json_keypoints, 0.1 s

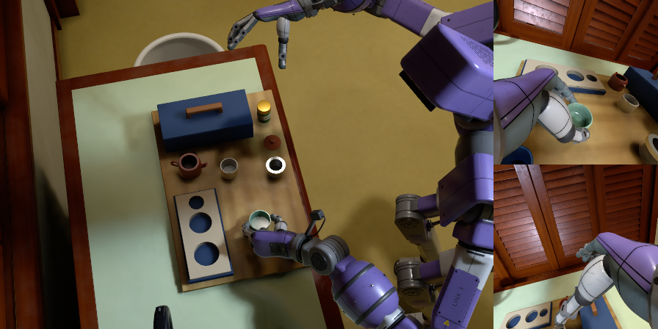R 560 -129 1129, 31 70 -64, 95 -20 23, 96, tips 15 -12 123, 21 106 124, 4 106 125, -13 107 122. L 536 138 841, 28 -74 -62, -94 -35 0, 30, tips 15 -15 124, 15 -76 125, 6 -44 71, -10 -41 64. Base. Camera 482 869 2438, 5 -48 -87, -100 -8 -2
{"right": {"points": [523.0, -212.9, 1206.0, 504.5, -116.9, 1115.5, 614.9, -140.6, 1142.0], "thumb": [14.9, -12.0, 123.1], "index": [21.1, 105.6, 124.2], "middle": [3.9, 106.3, 125.3], "ring": [-12.6, 106.7, 121.6]}, "left": {"points": [502.6, 226.9, 914.8, 512.1, 129.6, 840.9, 559.1, 147.1, 840.8], "thumb": [15.3, -14.8, 124.3], "index": [15.3, -76.1, 125.2], "middle": [6.0, -43.7, 71.4], "ring": [-9.7, -40.6, 63.5]}, "base": [0.0, 0.0, 0.000]}

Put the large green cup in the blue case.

{"right": {"points": [523.0, -213.0, 1206.1, 504.5, -116.9, 1115.5, 614.9, -140.7, 1142.1]}, "left": {"points": [511.9, 228.5, 936.0, 528.6, 133.8, 862.1, 561.4, 146.1, 862.1], "thumb": [15.2, -26.8, 123.2], "index": [16.1, -63.6, 123.4], "middle": [6.0, -43.7, 69.2], "ring": [-9.7, -40.6, 61.2]}}
